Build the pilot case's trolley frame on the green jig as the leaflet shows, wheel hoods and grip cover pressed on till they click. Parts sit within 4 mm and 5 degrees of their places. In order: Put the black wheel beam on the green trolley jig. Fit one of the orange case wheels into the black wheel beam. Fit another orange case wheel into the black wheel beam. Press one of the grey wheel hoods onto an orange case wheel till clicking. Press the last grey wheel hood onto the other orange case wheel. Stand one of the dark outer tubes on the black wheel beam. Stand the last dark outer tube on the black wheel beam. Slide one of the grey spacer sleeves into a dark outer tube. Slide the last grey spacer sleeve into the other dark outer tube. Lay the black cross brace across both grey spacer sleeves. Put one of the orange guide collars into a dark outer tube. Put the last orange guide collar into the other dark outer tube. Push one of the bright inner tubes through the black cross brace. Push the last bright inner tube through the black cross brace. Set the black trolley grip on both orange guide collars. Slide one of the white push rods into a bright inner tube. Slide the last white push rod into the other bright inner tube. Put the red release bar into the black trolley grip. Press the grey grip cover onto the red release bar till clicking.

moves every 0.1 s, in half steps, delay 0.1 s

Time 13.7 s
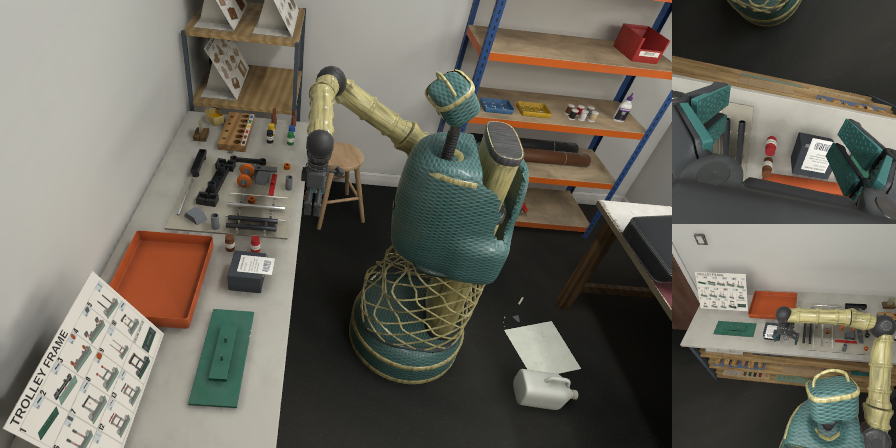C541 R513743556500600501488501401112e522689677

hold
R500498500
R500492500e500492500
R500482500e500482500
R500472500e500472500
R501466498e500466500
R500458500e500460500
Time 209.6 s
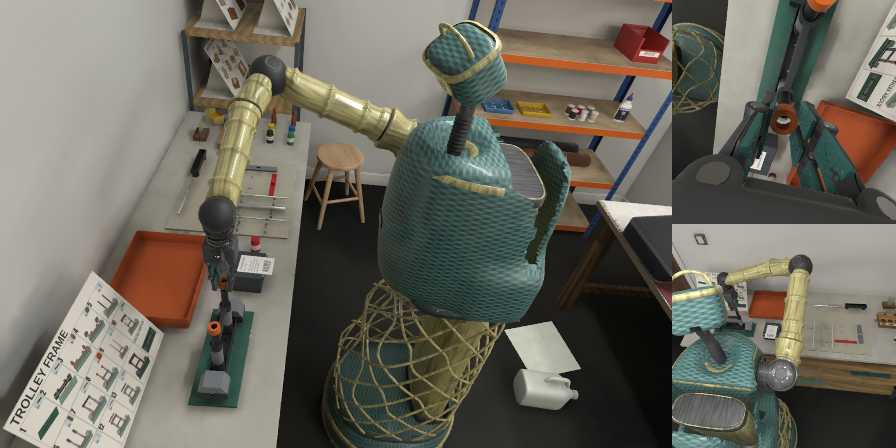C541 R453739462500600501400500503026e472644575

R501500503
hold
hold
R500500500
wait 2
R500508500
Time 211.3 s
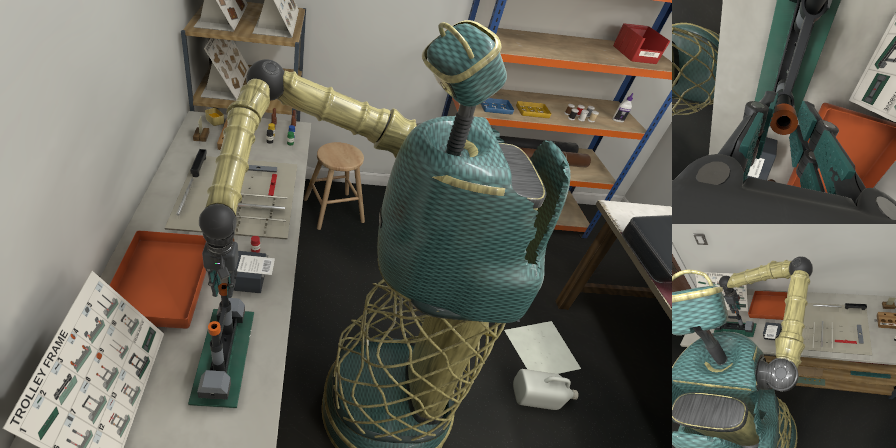C541 R453746463500600500400500503026e471648576

hold
hold
R501500498
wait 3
R500500500500500500519
hold
hold
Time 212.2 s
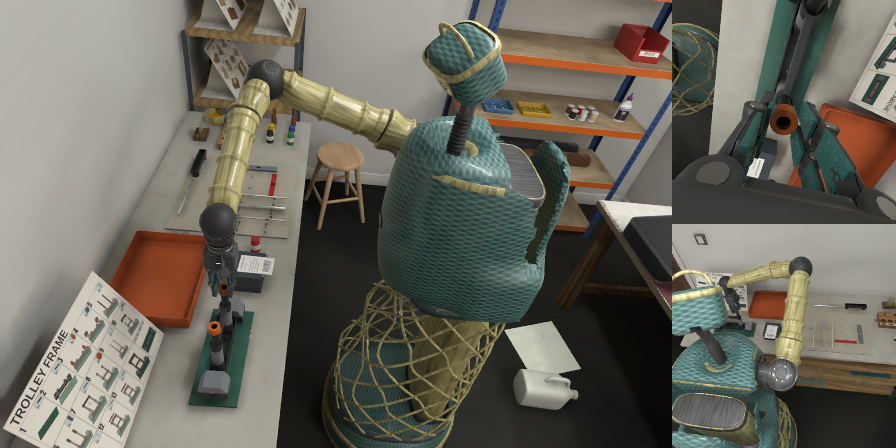C541 R453746463500600500400500503045e471648575

hold
R500490500500500500511
R500472500
R501460498500500500510
R501458498
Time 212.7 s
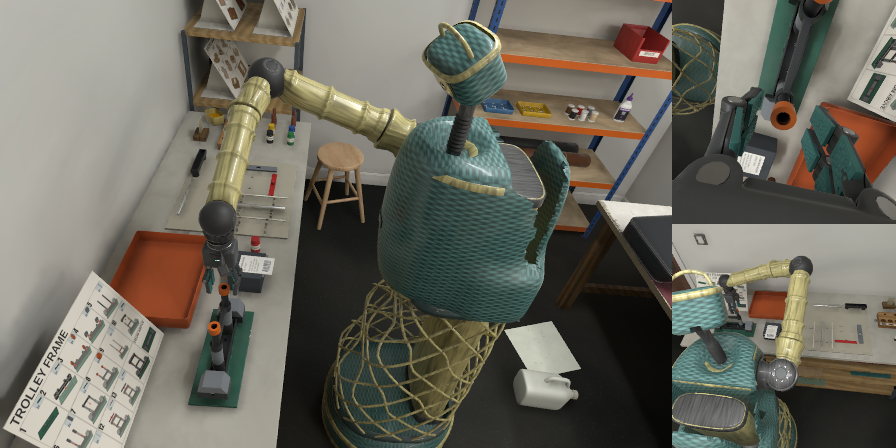C541 R453741462500600500400500503066e471645576

R500472500
R499488502
hold
hold
hold
R496486509
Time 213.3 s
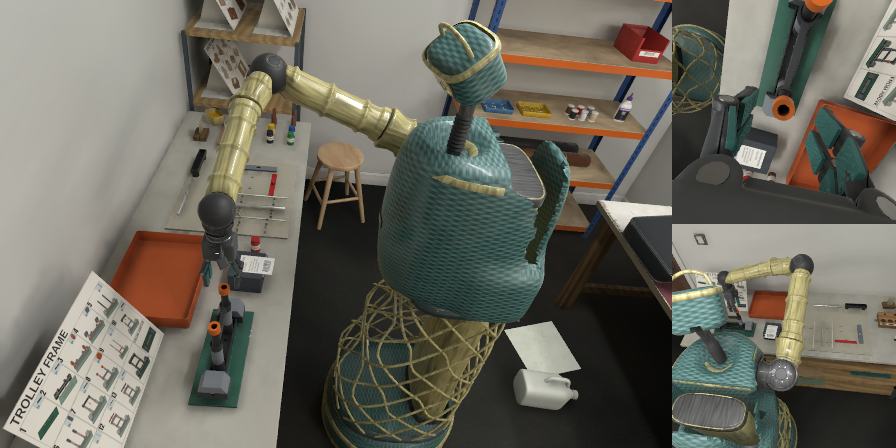C541 R453737463500600500400500503066e472643577

R487476527
R472484555
R461500579
R453514591
R451522595
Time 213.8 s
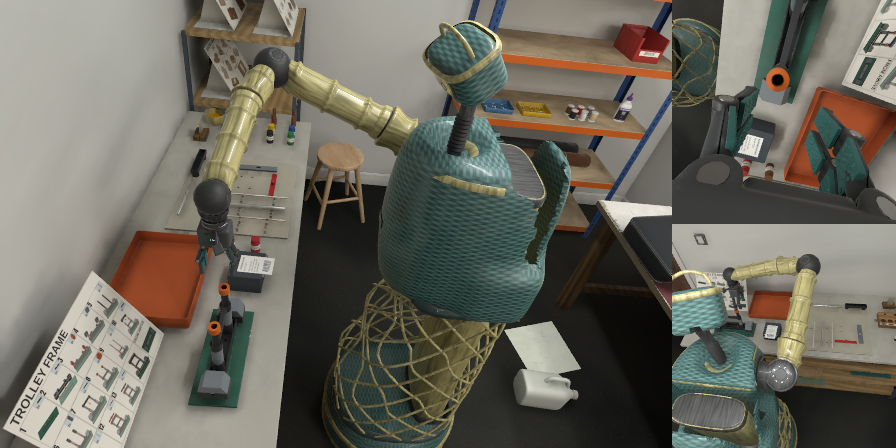C541 R446735476500600500400500503066e475643591

R452524593
R452524593502500501503
R451528595
R452530593
R454528594
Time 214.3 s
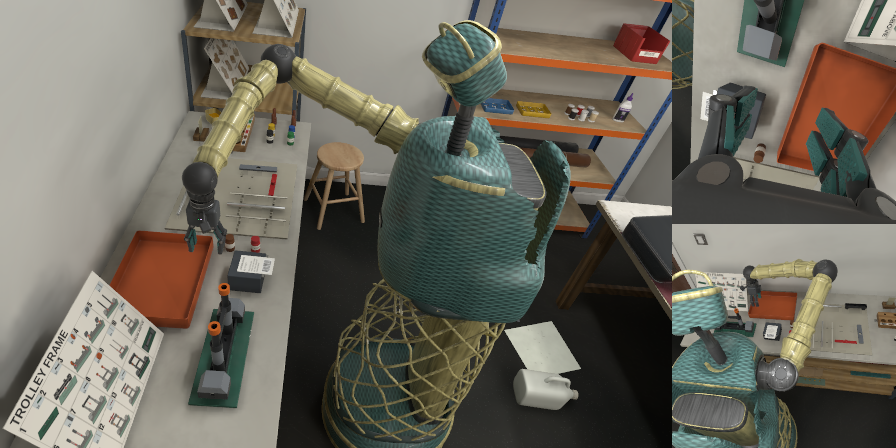C541 R433742502500600500400500503069e478649610

R454528594
R452528593
R452528593
R452528593e516530549
R453528591
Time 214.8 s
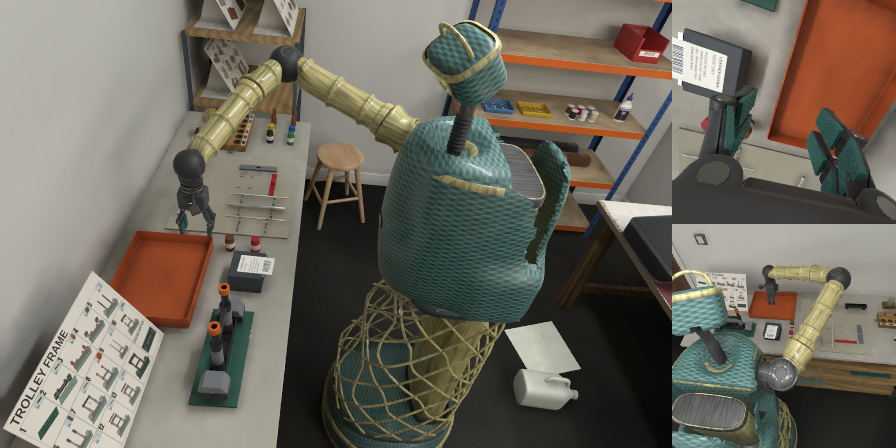C541 R420749528500600500400500503069e484656625

R452528593502500501500
R452528593
R452528593
R452528593
R452528593
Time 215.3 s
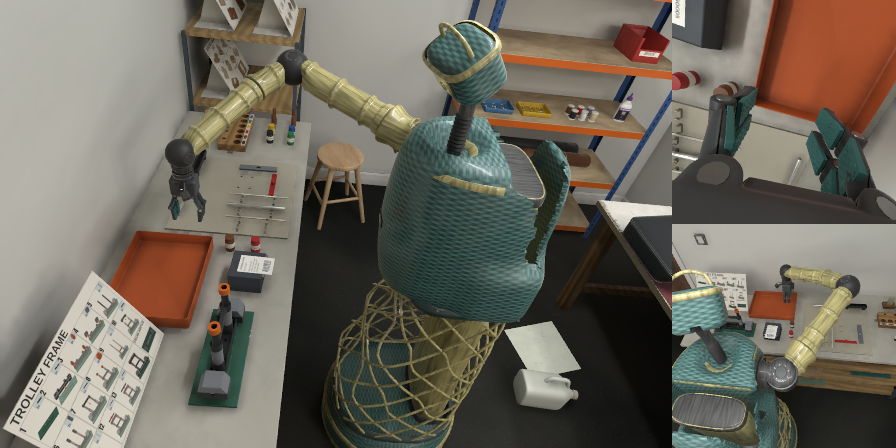C541 R406757553500600500400500503069e488662635

R453528591
R453528591
R451530592
R452534593
R453536591
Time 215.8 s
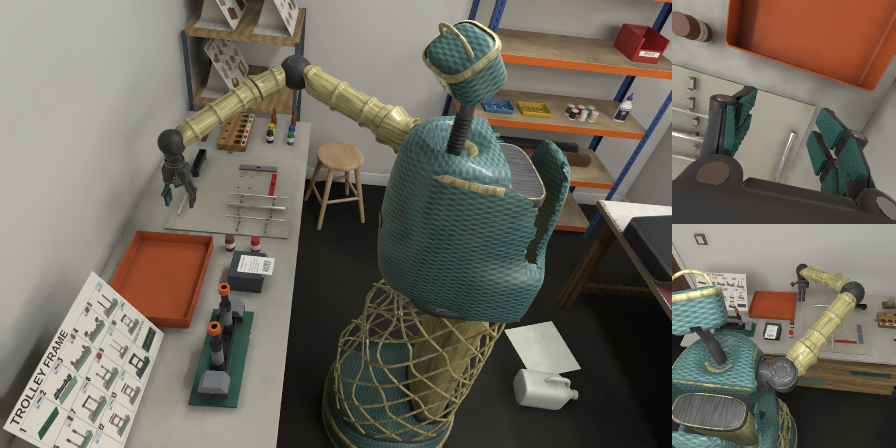C541 R393765578501600500400501503069e490670640

R459542583
R465544570
R477540543503500502500
R488532519
R496518502
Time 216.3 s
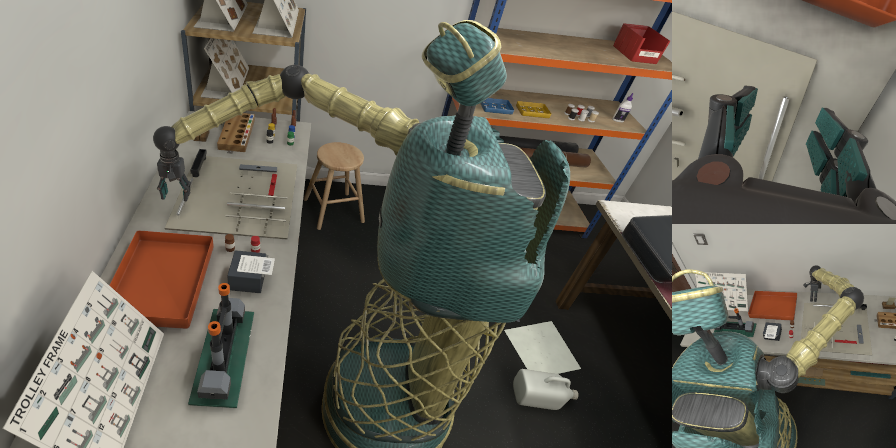C541 R384776597500600501400500503069e489678640

hold
hold
R500498500500500500500
hold
R501502498500500500466
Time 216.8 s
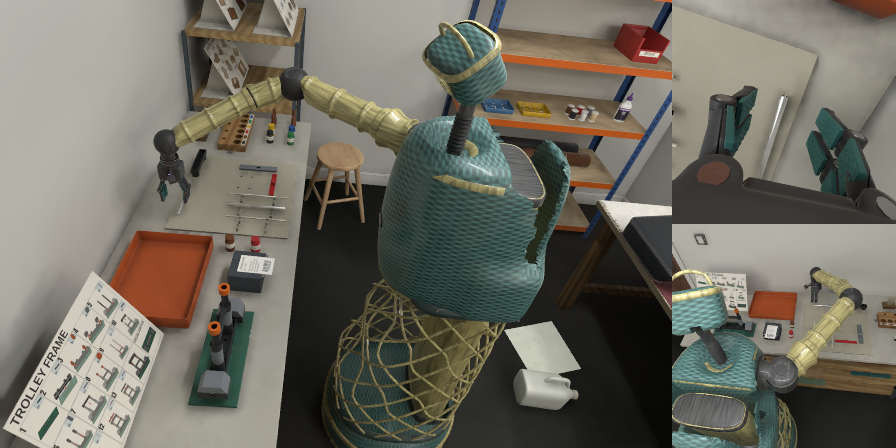C541 R383778597500600501400500503069e489678640

R501520498
R501542498
R500562500498500499500
R500570500
R501560498
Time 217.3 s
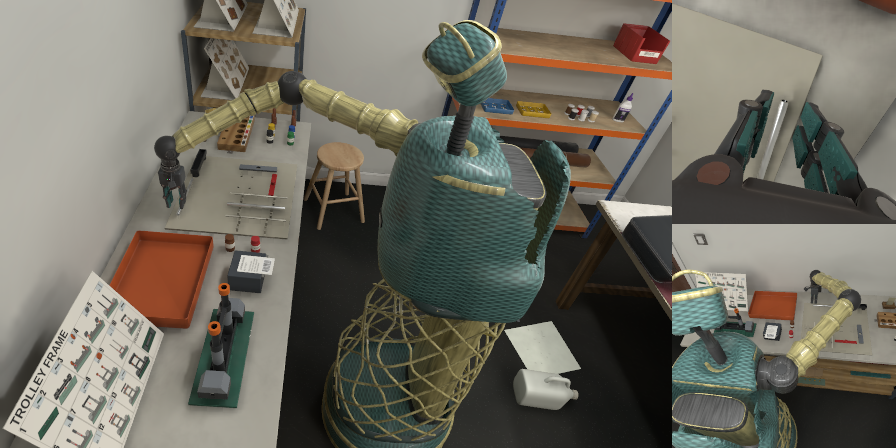C541 R383788597501600500400501503035e487685638

R501544498
R501526498
R501514498
hold
R500500500
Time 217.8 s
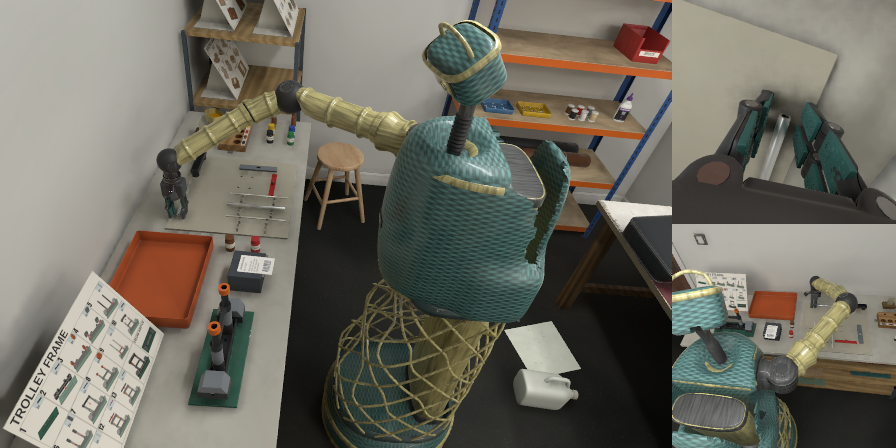C541 R383798597501600500400501503035e486689636

R500498500500502500471
hold
hold
R501500498
hold
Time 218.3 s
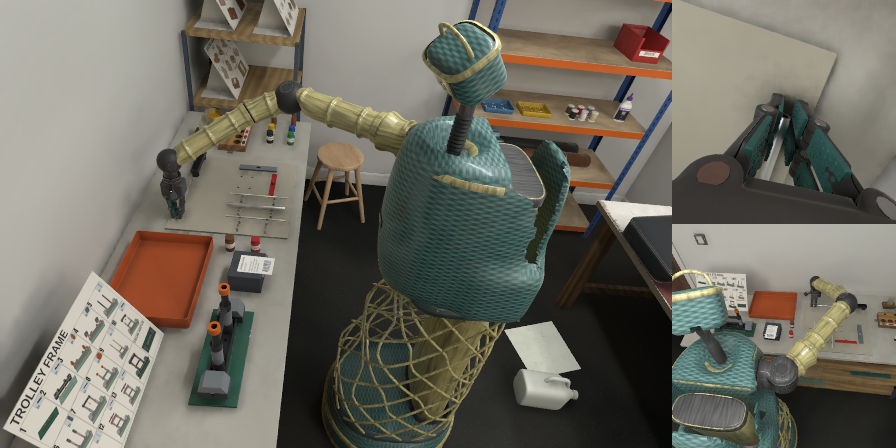C541 R383798597501600500400501503012e486689636

hold
R500480500
R501454498
R502424494499500502500
R507408485497500501500
R512400470494504501500
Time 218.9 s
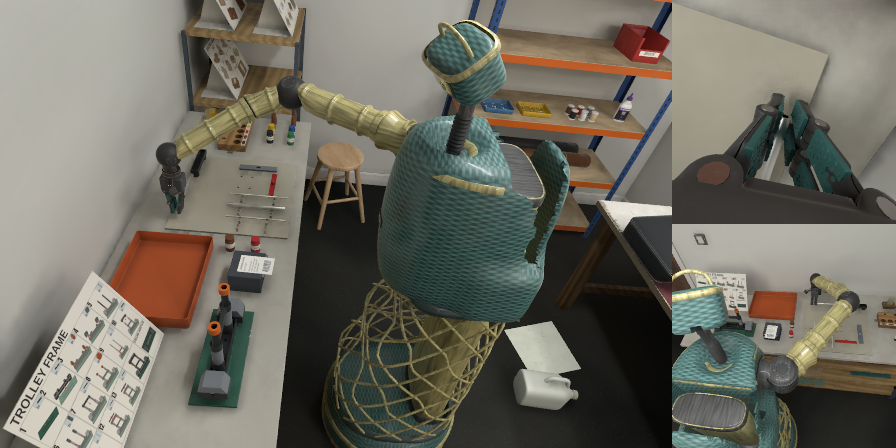C541 R384789597500600500400500504012e487684639

R519404455489508502500e522458526
R525410440483510504500e527468532
R530418431481512504500
R531424425481512504500
R535432420480512506500
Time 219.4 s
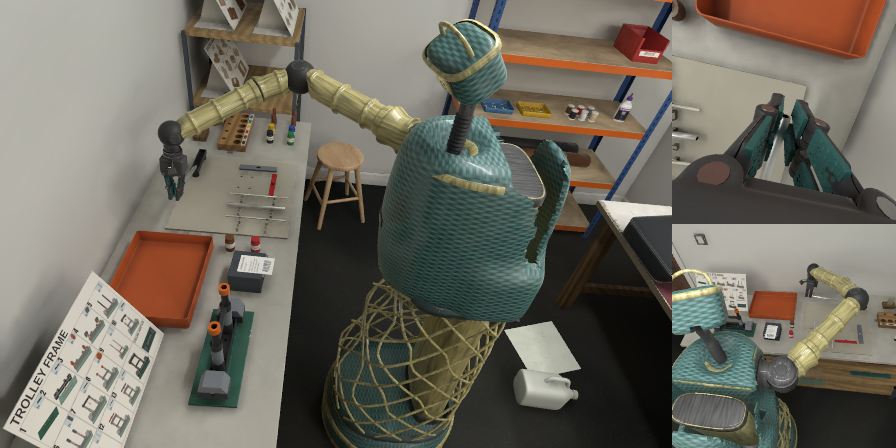C541 R390762582495599487401497512012e495671647

R535434416477514506500
R537436412477514506500
R537438412477514506500
R537440410475514505500
R538442411475514505500
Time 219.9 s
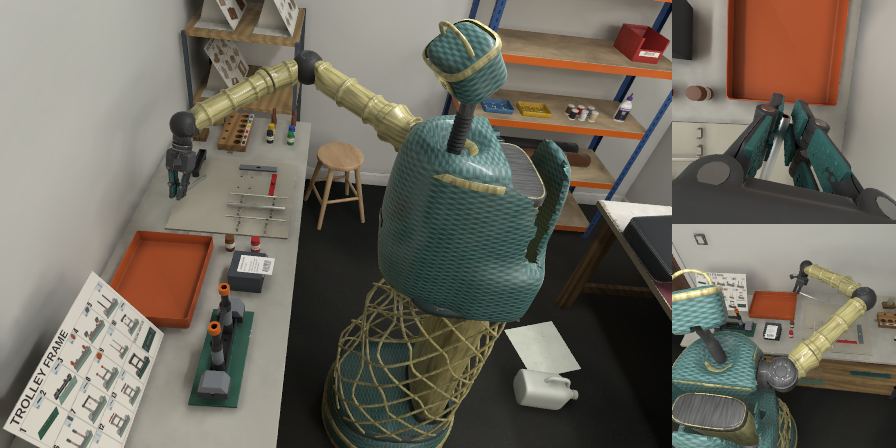C541 R400745559486594469404494526012e501666652

R537440412477514506500
R537440412477514506500
R538440411475516505500
R537440410475516505500
R537440412477514506500
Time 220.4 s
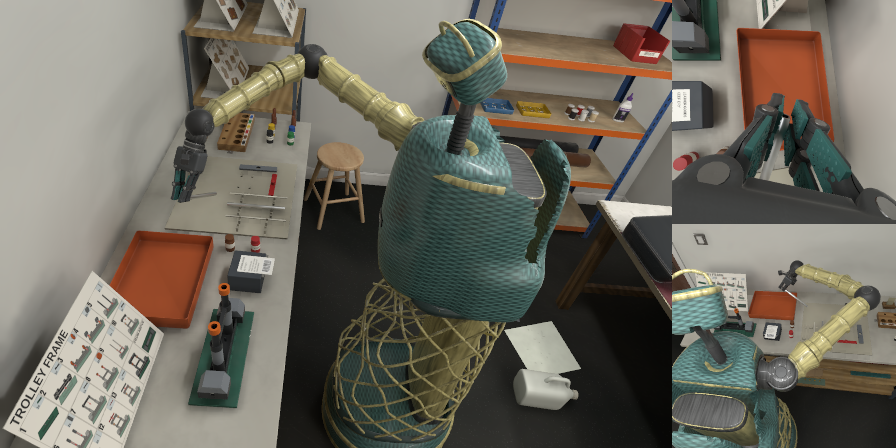C541 R409730538476585454408495539012e503662654

R537442412477514506500
R538440411476514508500
R538442411477514509500
R537440412478514512500e494466477
R537440412481514514500e488468471
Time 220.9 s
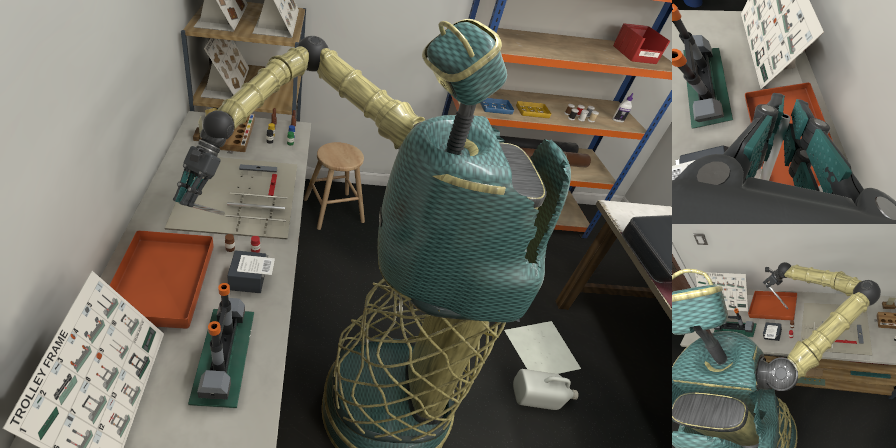C541 R419715515463572441415499552012e503653650

R539442413483514515500e482478469
R538440415484514518500e474496467
R539442413484514518500
R536442414482514517500
R536442414482514517500
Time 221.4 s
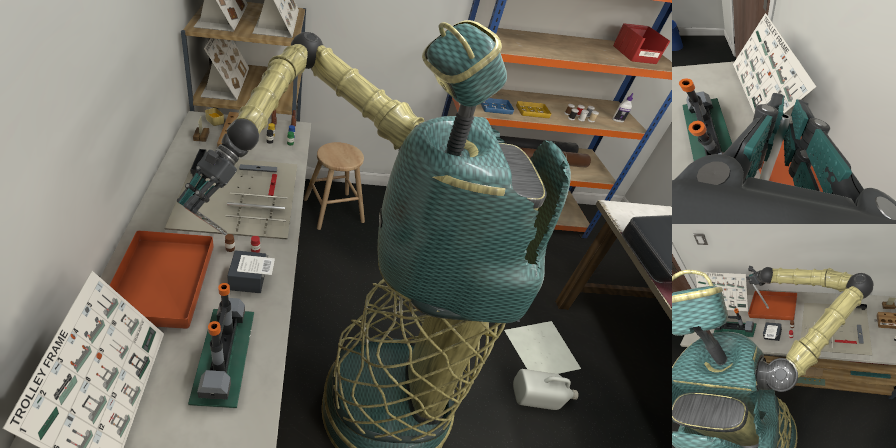C541 R429699491445555438423495564012e497649642

R536440414484516518500
R536440414484516518500
R536442414484516518500
R536442414484514518500
R536442414483514520500e451510402
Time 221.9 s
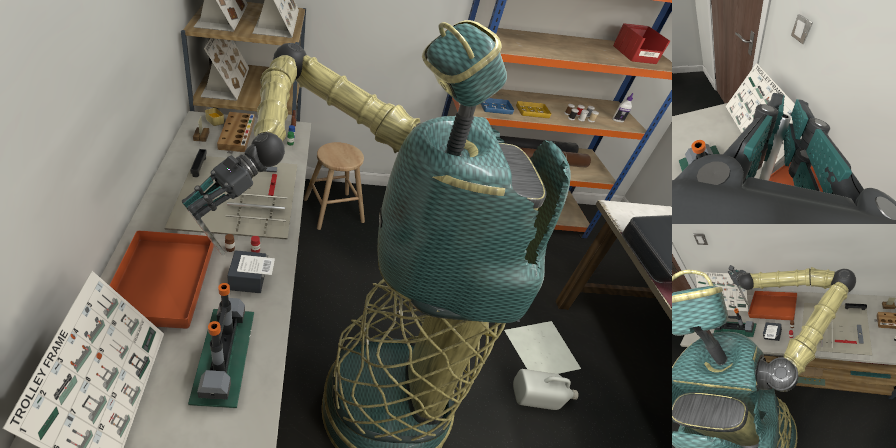C541 R440681466428533440435495575012e481653619

R536446414483516520500
R538454411481518519500
R539466406481518519500
R540500409484516518500
R536534418486514517500
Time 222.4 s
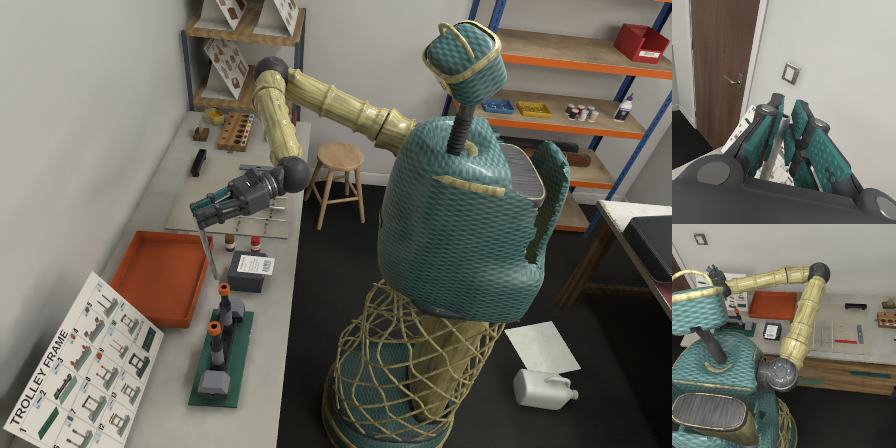C541 R450669442416510447447498585012e470655586

R523566446490512512500
R511582472494506506500
R504572491498502503500
R500548500
R503522499501500498500
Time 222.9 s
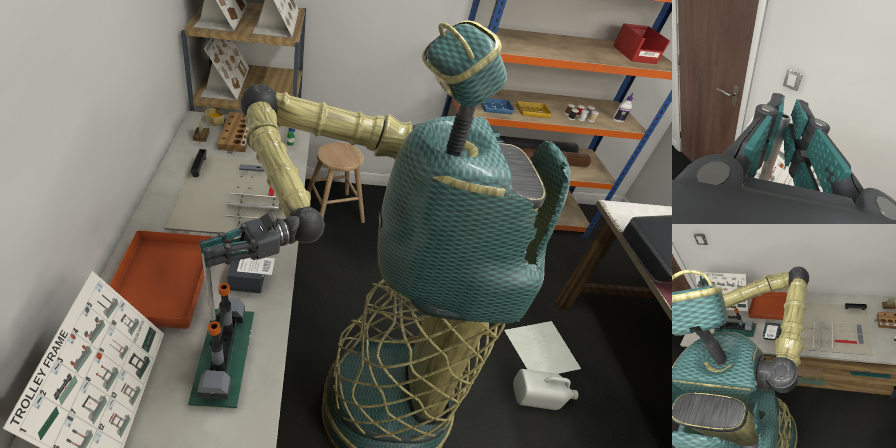C541 R455685432412499453453500588012e466667572

R501508498
hold
R500500500
hold
R502506501
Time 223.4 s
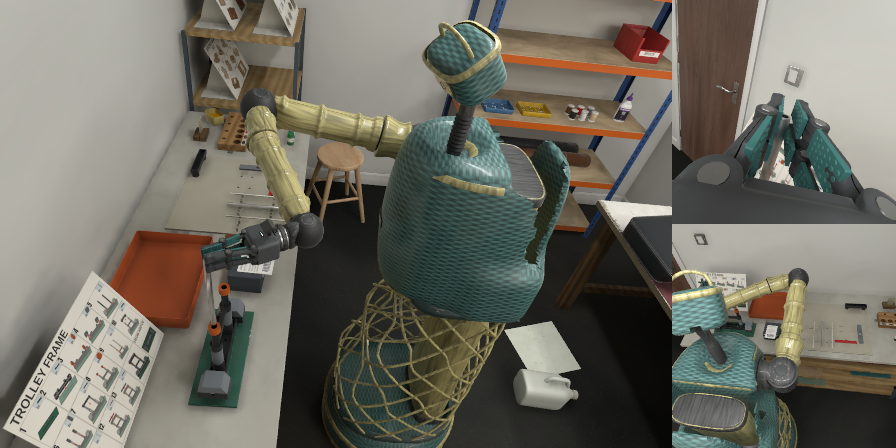C541 R455687431412500453453500588012e466668572

R501512503
R499516502
R499516502
R500516500
R501516498
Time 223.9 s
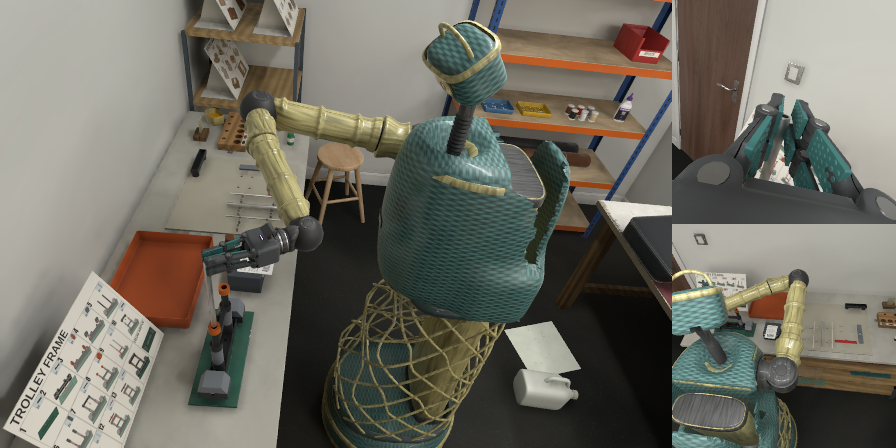C541 R455691432412500453453500588012e465670572

R501528498
R500540500
R500552500e497524493
R500560500
R502564501
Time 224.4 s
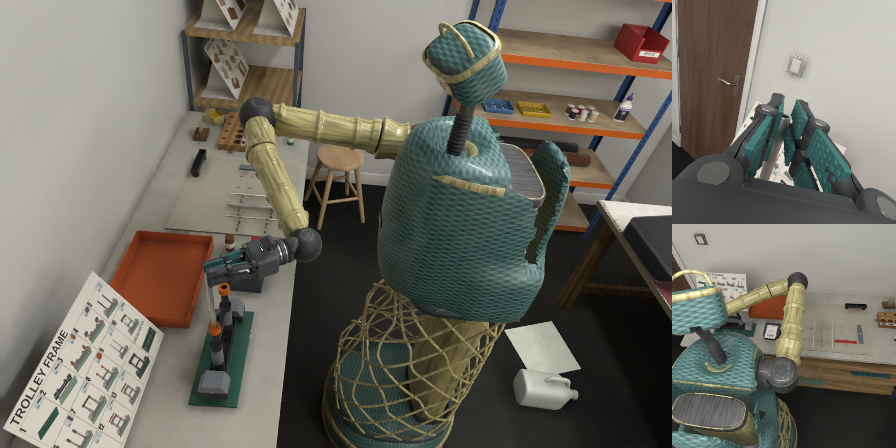C541 R455703432412500453453500588012e465677570

R500564500
R500562500
R500564500
R500564500
R501564498
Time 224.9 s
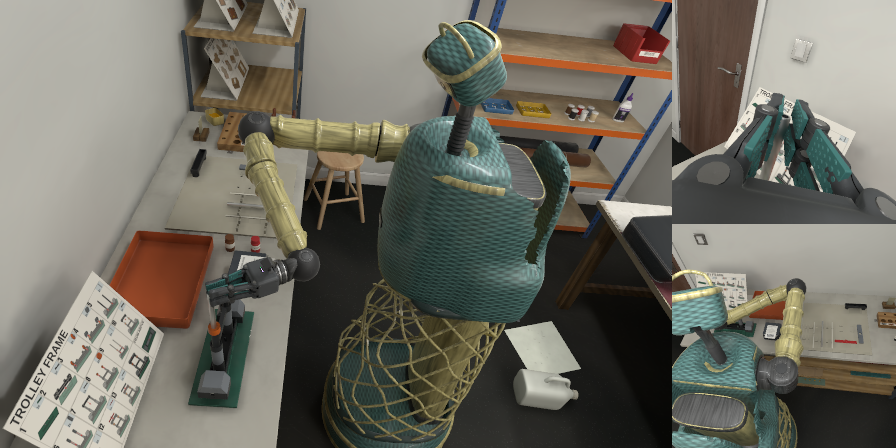C541 R455718432412500453453500588012e464686569

R503564499e501534487
R503564499
R500560500
R500554500
R500536500
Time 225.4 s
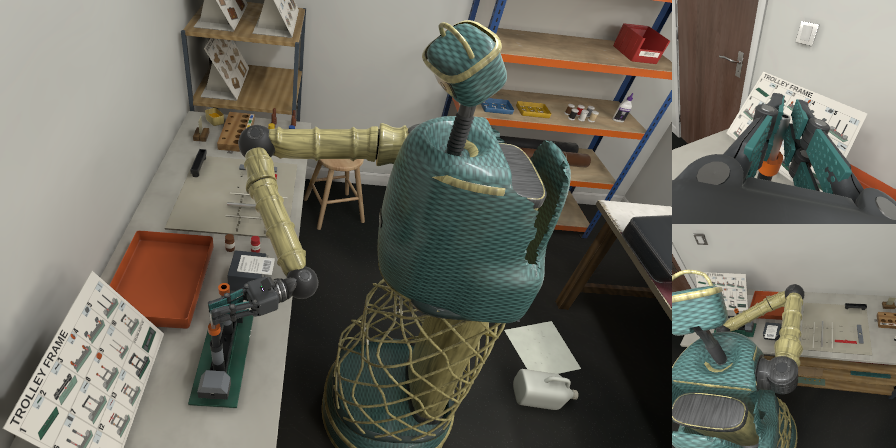C541 R455736432412500453453500588012e465698566

R502524501
hold
R500502500
hold
hold
R500498500500500500515
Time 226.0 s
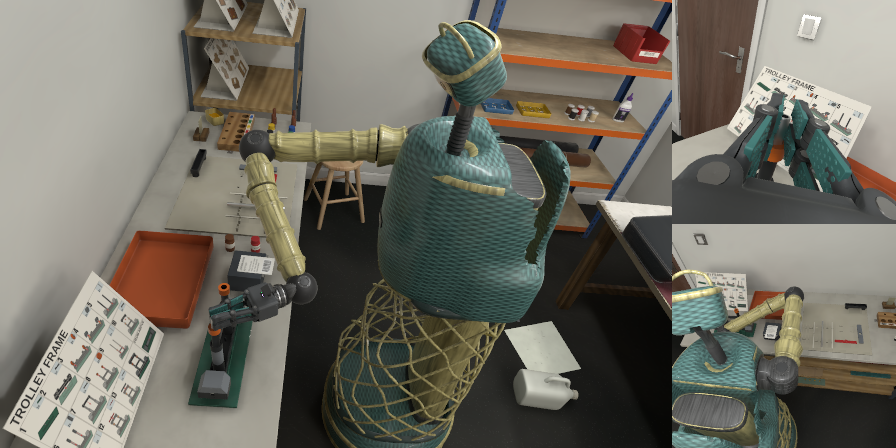C541 R455740432412500453453500588012e465700566

hold
hold
hold
R503500502500500500511
R516500508
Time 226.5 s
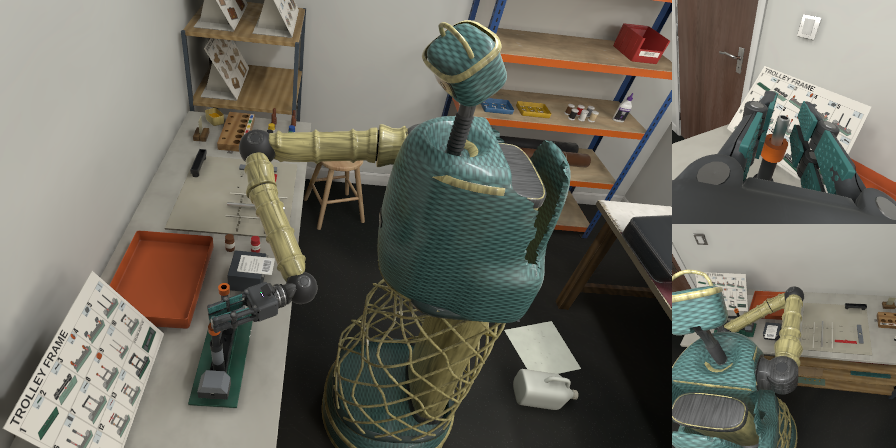C541 R455740432412500453453500588031e465700566

R531500515500500500509
R537500519
R531500518
R518500509
hold
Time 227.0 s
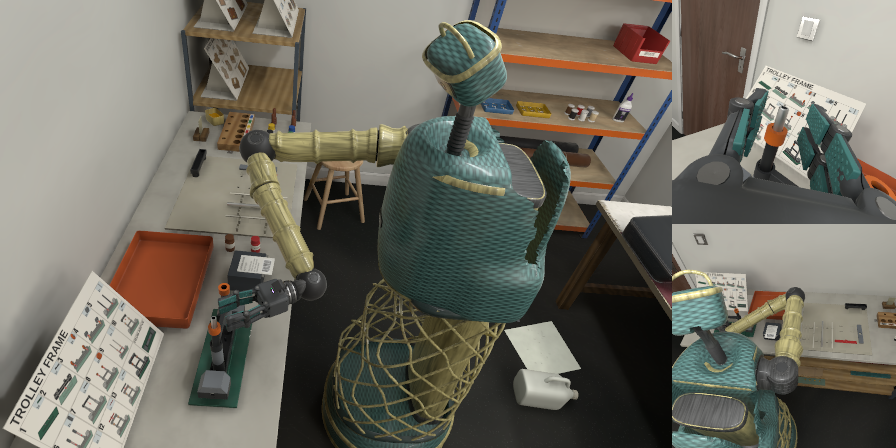C541 R462740436412500453453500588047e465701568

R501500498
hold
R500496500
R500480500e497478501
R501460503e498470503
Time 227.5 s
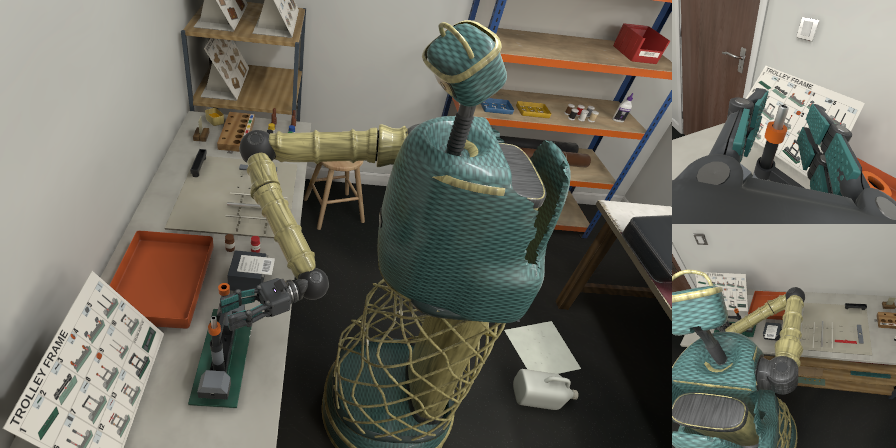C541 R462739436412500453453500588047e465699568

R498436518502502497500e497458527
R491426540504504491504e499448549
R486440570505506484500e504448576
R483464589509506479507
R480488601510508478500
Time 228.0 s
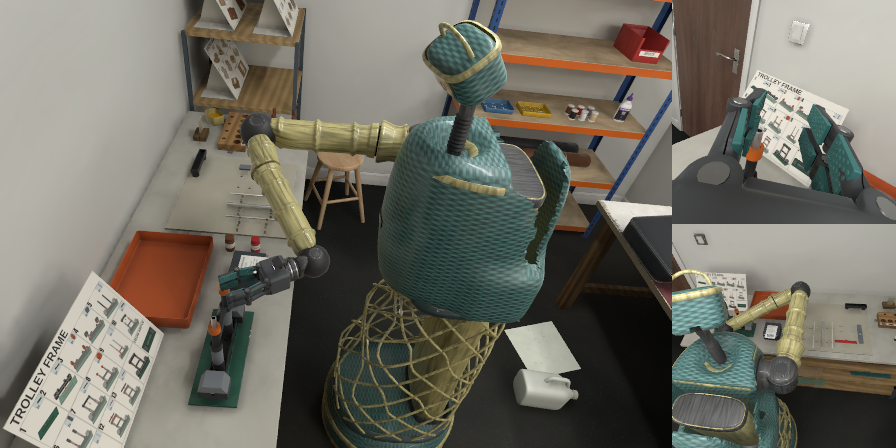C541 R460724447411510456456501590054e466687584

R479506603511508476503
R479518603509508475500
R479524603509510475500
R479532603511510476500
R481532600511508476505
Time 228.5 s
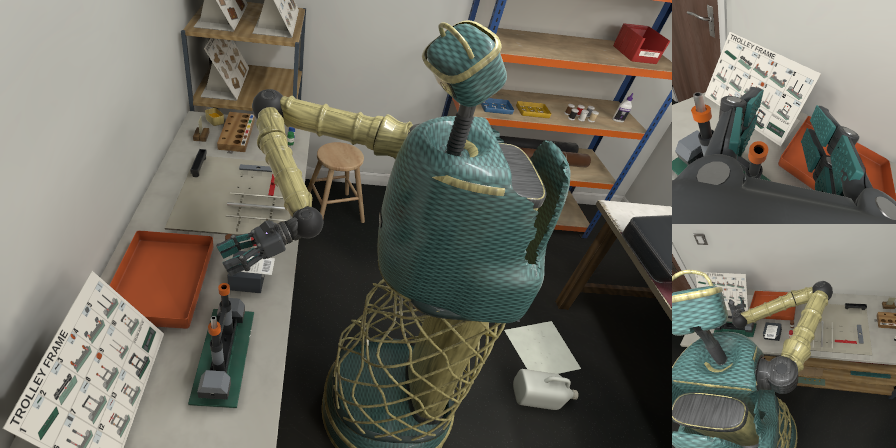C541 R455727475413533464463503593057e473683613

R481532600511508476500
R481532600509508475503
R480532601509508475500
R480532601511508476500
R481532600511510476503
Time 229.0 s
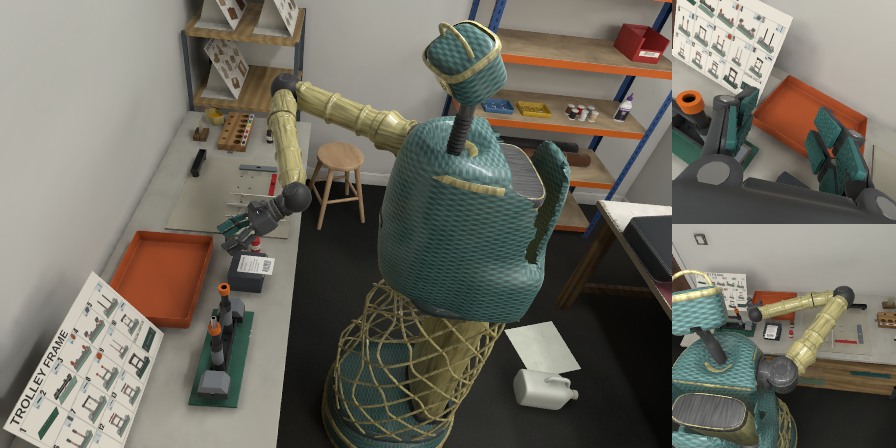C541 R449736503421555474470502595065e487679638

R479530599509510475504
R481530600509508475500
R481530600508508477500
R481532600506508475500
R481532600505508474500e563496562
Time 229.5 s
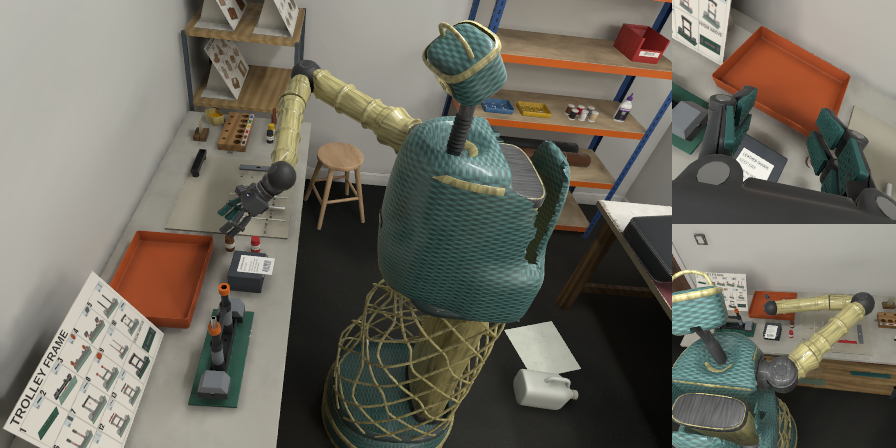C541 R444745530433573485478500598069e504675657

R481530600503508473500e561500553
R481530600503508473500e556498546
R481530600505508474500e551498540
R481530600505508474500e549500539
R481530600503508473500
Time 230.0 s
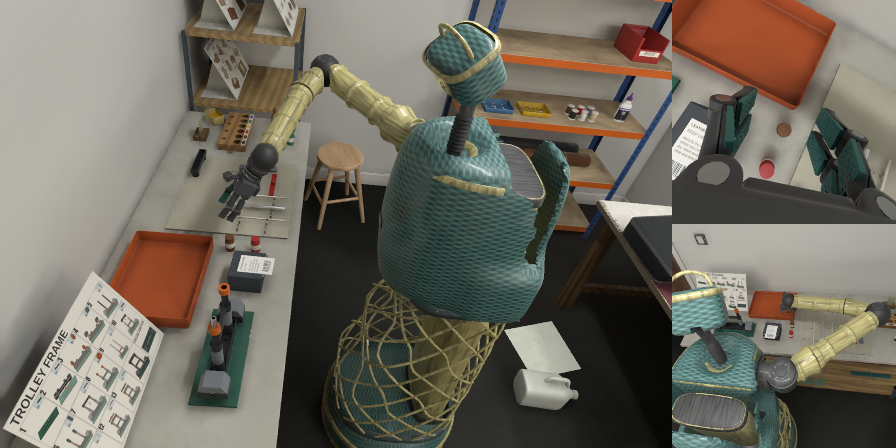C541 R439753558452587491485502599069e519675670

R481530600502510475500
R481530600503510476500
R481532600505508474500
R481530600505508474500e519506512
R482532598505508474500e512510508
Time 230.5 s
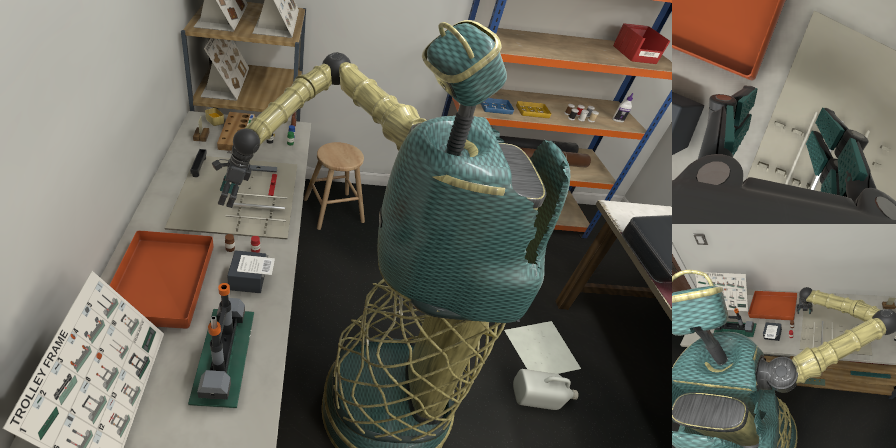C541 R434762586474596496493502600069e528676675

R482536598505508474500e505510503
R482538595503508476500e499512502
R483542586504508479500e496516500
R488546573505506482500e489514495
R494544546503504488500
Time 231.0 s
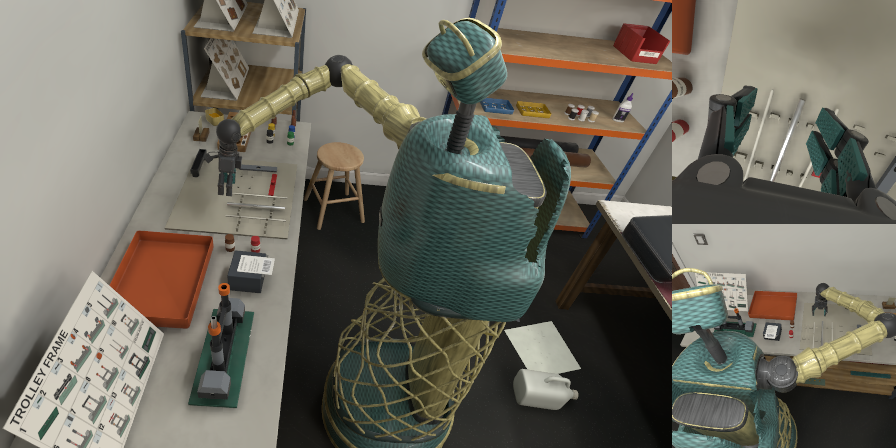C541 R429773611496600499501501600069e528680676

R493532522
R498520506503500499500
hold
R501498498
hold
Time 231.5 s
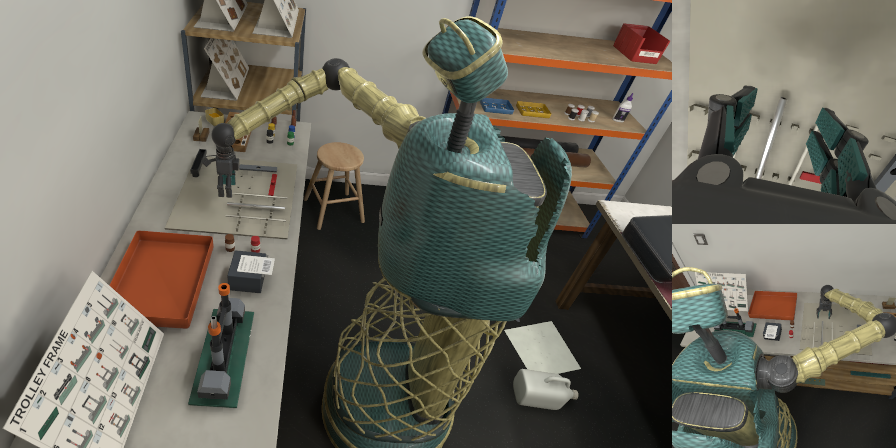C541 R428778616500600501502499600069e526681675

R501502498500500500466
R501518498500502500500
R501538498
R501554498498502499500
R499562497
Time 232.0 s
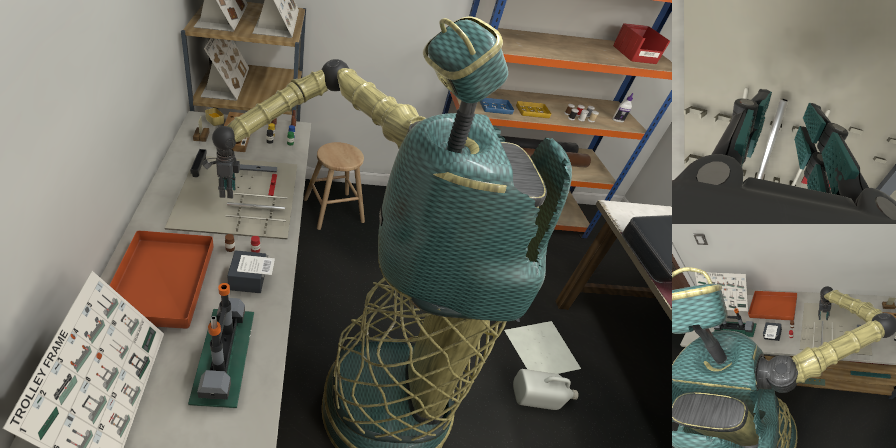C541 R428783616500600501503499600035e525682675

R499554497
R501536498
R501520498
R501512498
hold
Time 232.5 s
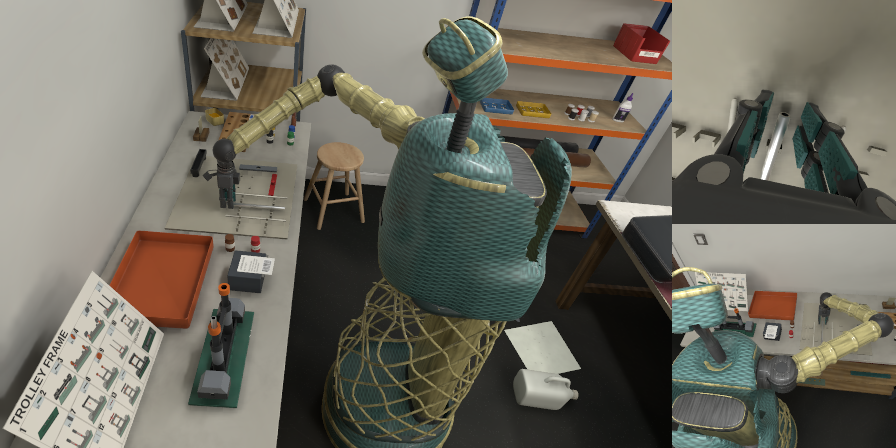C541 R428795615500600500503500600036e522687672

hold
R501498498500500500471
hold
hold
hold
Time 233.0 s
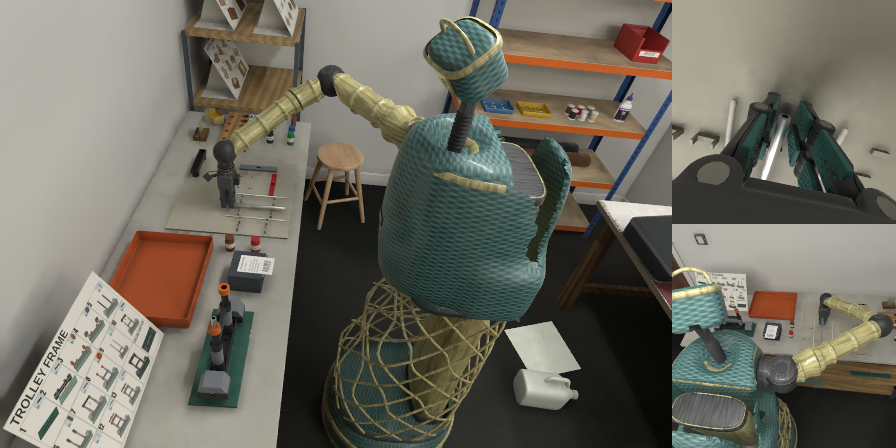C541 R428796615500600500503500600013e522687672

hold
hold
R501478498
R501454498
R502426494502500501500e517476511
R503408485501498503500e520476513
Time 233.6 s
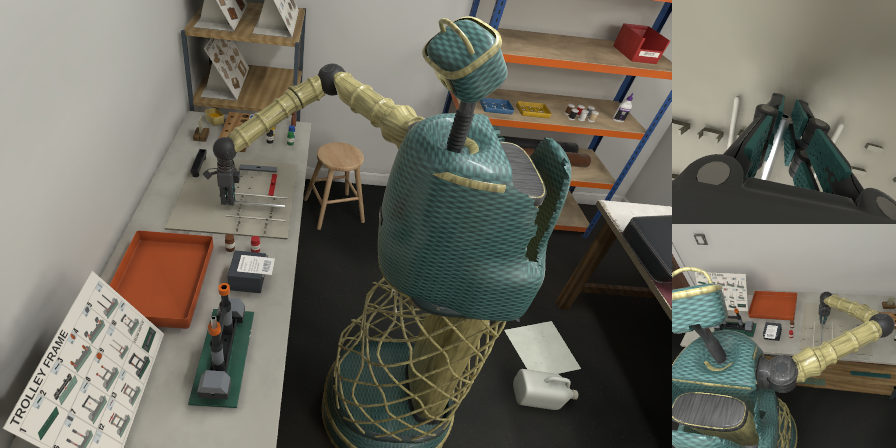C541 R428789615500600500503500600012e525684674

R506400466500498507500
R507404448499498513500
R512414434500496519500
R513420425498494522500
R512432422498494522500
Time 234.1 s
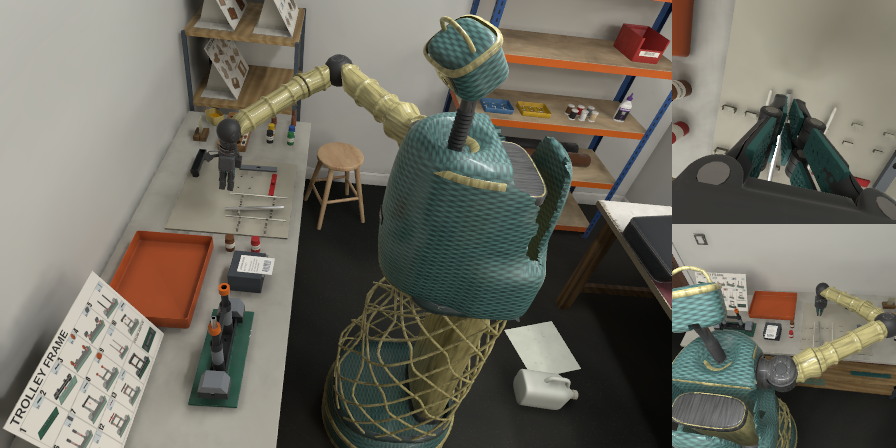C541 R431764603487599500500500600003e530676677

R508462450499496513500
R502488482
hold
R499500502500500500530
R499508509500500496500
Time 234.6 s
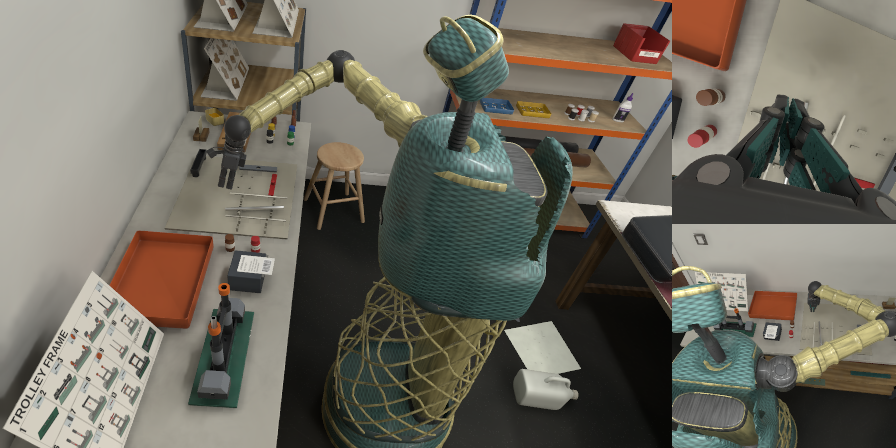C541 R432757595479598498498501600003e530674677

R496522521502498489540
R488540540502496482540
R482554555502496478528
R482562555502496478500
R486568544502496482500
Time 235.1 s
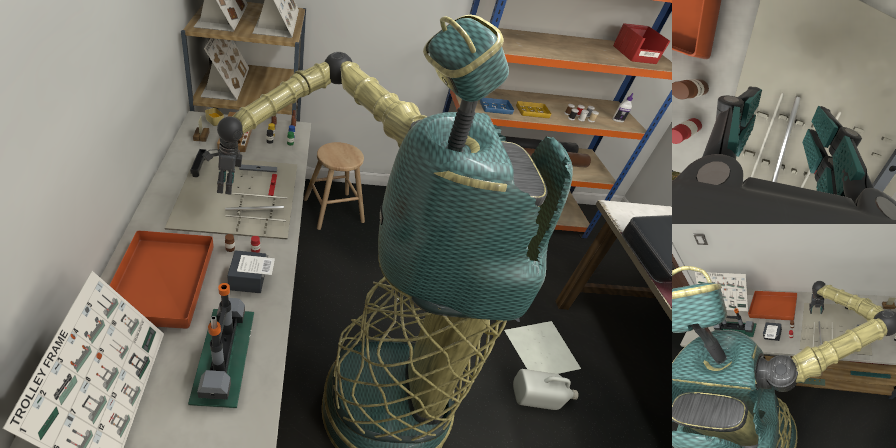C541 R429767604493600499496500600070e525676674

R493558526502498489500
R498540511
R501518503501500498500
R501504498
hold
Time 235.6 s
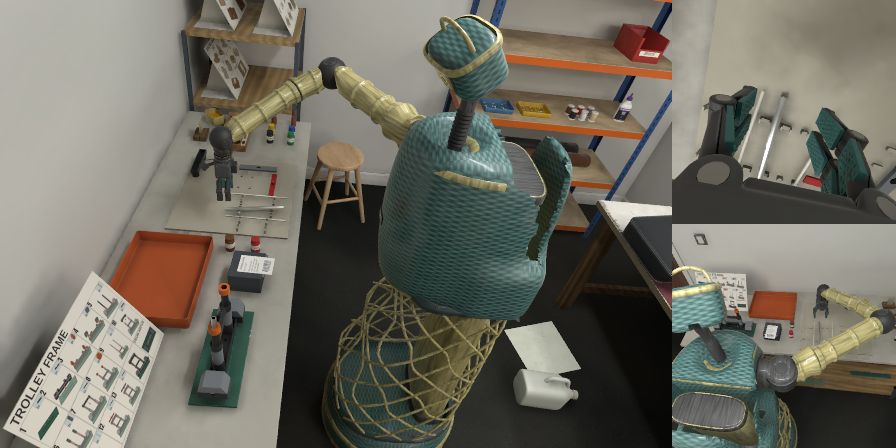C541 R427778610501600500494500600070e522679672

hold
R501520498502500501460
R501544498502500501460
R499562497500500500460e491530496
R499566497499500502480e490532494
